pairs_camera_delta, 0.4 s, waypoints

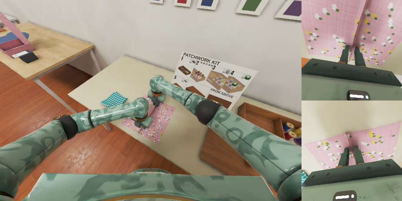R 39 27 711, 1 60 80, 88 38 -29, 18. L -49 155 613, 0 61 80, 87 39 -29, 18. Base. Head 1 53. Camera 595, 0 -61 -80

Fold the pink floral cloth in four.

R: position x=+1 y=+3 z=+3 rotation rx=-0.3 ry=-0.2 rz=-0.1 grip=-14 | L: position x=-1 y=+3 z=+3 rotation rx=+0.1 ry=-0.5 rz=+0.2 grip=-14 | base forward=+0 left=+0 turn_left=+0.0
